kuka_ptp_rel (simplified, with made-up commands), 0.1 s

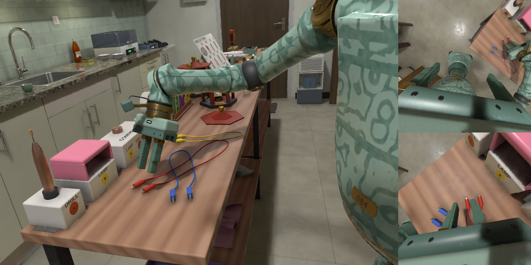R joints 36 54 -32 105 90 -86 15, 510 -294 69, 35 31 -88, 66 -75 0, 29. L joints 139 7 -97 77 -90 121 -152, 412 -5 437, 0 0 -100, 0 -100 0, 110. Torso joints 349. Base. Camera 444 367 406, -10 -92 -37, -99 14 -9

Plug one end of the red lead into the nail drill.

R: PTP_REL {A1 -1.09, A2 -0.73, A3 -0.11, A4 -1.26, A5 -1.44, A6 1.65, A7 -1.65}
